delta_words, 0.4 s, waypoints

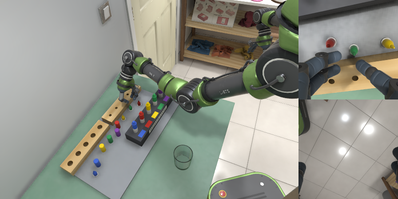R 564 853 1002, 0 100 0, -21 0 98, 126, tips 0 -75 146, 12 74 147, -12 74 147. L -164 847 731, 3 100 2, -73 4 -69, 22, tips 0 20 145, 12 -18 146, -12 -19 146. Base. Camera 935, -6 76 65, 100 8 0

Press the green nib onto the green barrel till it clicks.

R right 1 tipaway 0 L left 12 down 12 near 4 ccw 1 open 1t500500500i500500500m500500499 B500500500
